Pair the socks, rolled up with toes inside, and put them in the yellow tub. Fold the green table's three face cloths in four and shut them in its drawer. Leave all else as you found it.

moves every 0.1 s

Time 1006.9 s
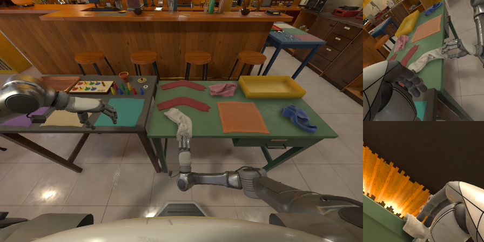C551 R501656345500506600500400506026t515529634i525571635m506571635r489569631e575636282 L414605333500600500413500450069t512492634i525406635m507407635r489406631e345557249 E500550

R501496499499500500500t501504500i500495500m500495500r500496500
R500496499t501504500i500495500m500495500r500495500
R500496499499500500500t501503500i500495500m500495500r500496500
R501496499499500500500t501503501i500494500m500494500r500495500
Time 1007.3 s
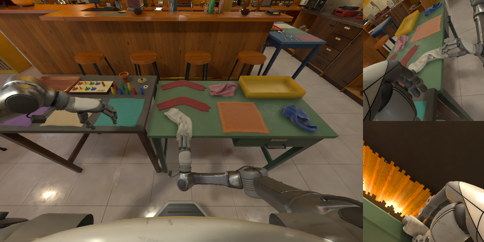C550 R501655345500507600500400507015t516534634i525565636m506565636r489563632e576636282 L414605333500600500413500450069t512492634i525406635m507407635r489406631e345557249 E500550

R501496500t501504501i500494500m500494500r500494500
R501496500t501505500i500494500m500494500r500494500
Rt501507499i500493499m500494499r500494500
R501498499499500500500t501507499i500493499m500493499r500494500
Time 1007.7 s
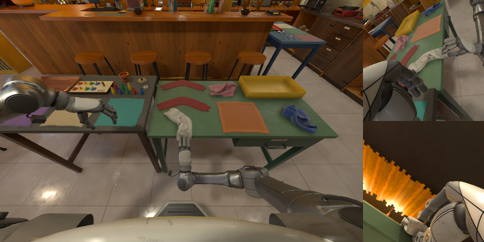C550 R501654346500508600500400508007t516537635i526560636m506560636r489557632e577635283 L414605333500600500413500450069t512492634i525406635m507407635r489406631e345557249 E500550

Ri499492499m500493499r500495499
Rt500502499m500493499
Rt501508498i498495498m500496498
Rt502515496i498492497m500495497
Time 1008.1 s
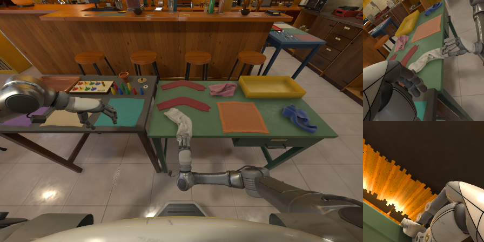C550 R501653345500509600500400509006t516535636i526556636m507557637r489552631e577635283 L414605333500600500413500450069t512492634i525406635m507407635r489406631e345557249 E500550

Rt503521494i497490496m499494496
Rt502521494m499492496
Rt502519494
Rt502519494
Rt502519494i498488496
